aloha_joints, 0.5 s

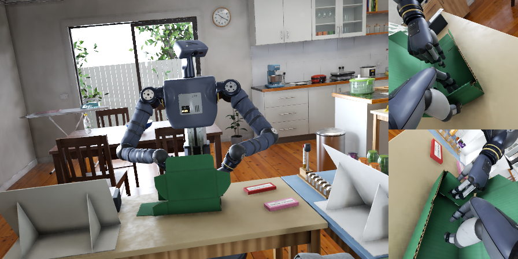R joints 28 28 -49 100 55 -56 -38, 476 -25 50, 18 6 -98, 18 98 10, 13, tips 15 27 126, 16 66 127, 7 45 64, -10 43 57, -22 41 52. L joints 31 34 -46 94 72 -69 -52, 470 106 45, 1 1 -100, -6 100 1, 25, tips 15 -29 123, 24 -68 125, 6 -70 125, -10 -42 60, -21 -40 54. Torso joints 750. Base. Camera 1850 111 659, -98 -6 -21, -4 99 -9
[0.541, 0.588, -0.803, 1.637, 1.255, -1.199, -0.902, 0.26, 0.015, -0.029, 0.123, 0.024, -0.068, 0.125, 0.006, -0.070, 0.125, -0.010, -0.042, 0.060, -0.021, -0.040, 0.054, 0.484, 0.485, -0.862, 1.739, 0.965, -0.983, -0.666, 0.14, 0.015, 0.027, 0.126, 0.016, 0.066, 0.127, 0.007, 0.045, 0.064, -0.010, 0.043, 0.057, -0.022, 0.041, 0.052, 0.750, 0.000, 0.000, 0.000]

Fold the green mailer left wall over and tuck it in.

[0.539, 0.585, -0.807, 1.626, 1.250, -1.198, -0.906, 0.10, 0.017, -0.046, 0.119, 0.023, -0.059, 0.123, 0.006, -0.061, 0.123, -0.010, -0.042, 0.059, -0.021, -0.040, 0.054, 0.386, 0.494, -0.752, 1.908, 0.853, -1.003, -0.296, 0.30, 0.016, 0.018, 0.107, 0.016, 0.076, 0.108, 0.006, 0.044, 0.074, -0.010, 0.041, 0.066, -0.021, 0.039, 0.060, 0.750, 0.000, 0.000, 0.000]
